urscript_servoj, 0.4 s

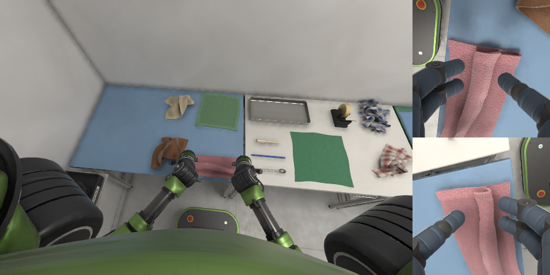R joints -30 -26 114 -36 -50 -128, 369 -125 895, 17 0 -99, -98 13 -16, 34, tips 0 -26 146, 12 26 147, -12 25 147. L joints -33 -25 113 -38 -53 -124, 371 111 895, 17 0 -99, 98 14 17, 35, tips 0 26 146, 12 -26 147, -12 -26 147. Torso joints 767. Base. Head 6 63. Camera 94 6 1753, 45 5 -89, 10 -99 0
servoj([-0.5238, -0.4524, 1.9821, -0.6266, -0.8785, -2.2361]) # right
rq_move(185) # right
set_thumb([0.000, -0.026, 0.146]) # right
set_index([0.012, 0.026, 0.147]) # right
set_middle([-0.012, 0.025, 0.147]) # right
servoj([-0.5770, -0.4288, 1.9669, -0.6615, -0.9220, -2.1712]) # left
rq_move(184) # left
set_thumb([0.000, 0.026, 0.146]) # left
set_index([0.012, -0.026, 0.147]) # left
set_middle([-0.012, -0.026, 0.147]) # left
set_torso([0.767])
set_base([0.000, 0.000, 0.0000])
set_head([0.1009, 1.0998])

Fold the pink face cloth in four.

servoj([-0.5004, -0.4343, 1.9863, -0.5881, -0.9085, -2.2797]) # right
set_index([0.012, 0.025, 0.147]) # right
set_middle([-0.012, 0.026, 0.147]) # right
servoj([-0.5556, -0.4110, 1.9712, -0.6237, -0.9539, -2.2073]) # left
set_index([0.012, -0.025, 0.147]) # left
set_middle([-0.012, -0.025, 0.147]) # left
set_base([0.000, 0.000, -0.0003])
set_head([0.1029, 1.0995])
